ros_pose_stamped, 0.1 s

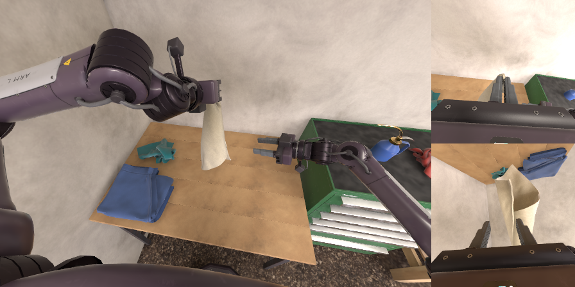R 564 -89 1122, 28 91 -32, -95 30 0, 50. L 548 87 1355, 88 -22 -41, -14 -97 22, 4. Base. Head 9 49. Camera 134 11 1605, 65 10 -75, 15 -99 0
right_pose: {position: {x: 0.5640, y: -0.0890, z: 1.1222}, orientation: {x: -0.480, y: 0.654, z: 0.348, w: 0.469}}
right_gripper: {position: 0.0496}
left_pose: {position: {x: 0.5484, y: 0.0870, z: 1.3551}, orientation: {x: 0.840, y: -0.003, z: 0.527, w: 0.131}}
left_gripper: {position: 0.0037}
base: {forward: 0.0000, left: 0.0000, turn_left: 0.000}
head: {pan: 0.151, tilt: 0.850}

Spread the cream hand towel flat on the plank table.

right_pose: {position: {x: 0.5569, y: -0.0824, z: 1.0799}, orientation: {x: -0.463, y: 0.665, z: 0.334, w: 0.481}}
right_gripper: {position: 0.0584}
left_pose: {position: {x: 0.5484, y: 0.0869, z: 1.3553}, orientation: {x: 0.839, y: -0.004, z: 0.528, w: 0.131}}
left_gripper: {position: 0.0000}
base: {forward: -0.0001, left: 0.0000, turn_left: 0.000}
